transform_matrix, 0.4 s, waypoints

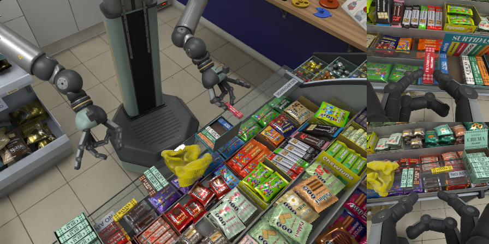R 458 -331 118, 77 11 -63, 14 -99 0, 33, tips 0 -26 145, 23 104 128, 0 25 147, -23 -22 97. L 453 125 68, 78 15 -60, 19 -98 0, 15, tips 0 18 145, 23 -104 128, 0 -15 148, -23 22 98. Base. Camera 935 -373 845, -51 32 -80, 51 86 2
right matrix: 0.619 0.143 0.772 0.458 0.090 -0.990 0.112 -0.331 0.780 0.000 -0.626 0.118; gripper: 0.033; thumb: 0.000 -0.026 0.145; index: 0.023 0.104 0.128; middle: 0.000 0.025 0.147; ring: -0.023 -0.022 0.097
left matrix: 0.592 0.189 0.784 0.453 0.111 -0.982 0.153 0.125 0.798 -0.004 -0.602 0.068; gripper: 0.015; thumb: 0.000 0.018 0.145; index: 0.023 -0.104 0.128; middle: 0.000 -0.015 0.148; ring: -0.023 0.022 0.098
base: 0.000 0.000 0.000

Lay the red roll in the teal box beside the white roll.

right index: 0.023 0.103 0.128; middle: 0.000 0.024 0.147
left matrix: 0.692 0.180 0.699 0.467 0.122 -0.984 0.133 0.072 0.712 -0.006 -0.702 0.070; gripper: 0.000; thumb: 0.000 0.010 0.142; middle: 0.000 -0.001 0.142
